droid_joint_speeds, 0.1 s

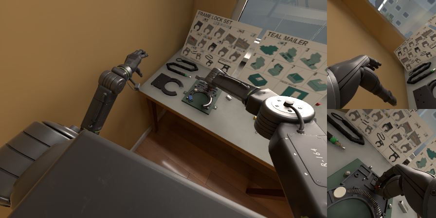R joints 77 1 -107 45 50 -52 79, 692 -26 817, 6 -1 -100, 98 -19 6, 5, tips 12 29 105, 20 46 106, 5 46 106, -9 36 47, -18 35 42. L joints -4 29 12 131 18 -46 15, 520 312 997, 70 0 -71, -71 -1 -70, 81, tips 13 10 103, 18 -89 104, 3 -90 105, -11 -90 102, -24 -88 86. Torso joints 710. Base. Camera 117 29 1366, 49 22 -84, 40 -91 0

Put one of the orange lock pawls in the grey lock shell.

[-0.02, 0.00, 0.00, -0.02, -0.01, 0.02, 0.00, 1.00, 0.000, 0.000, 0.000, 0.000, 0.000, 0.000, 0.000, 0.000, 0.000, 0.000, 0.000, 0.000, 0.000, 0.000, 0.000, 0.01, 0.00, -0.01, 0.00, -0.01, 0.00, 0.00, 0.00, 0.000, 0.000, 0.000, 0.000, 0.000, 0.000, 0.000, 0.000, 0.000, 0.000, 0.000, 0.000, 0.000, 0.000, 0.000, 0.000, 0.000, 0.000, 0.00]
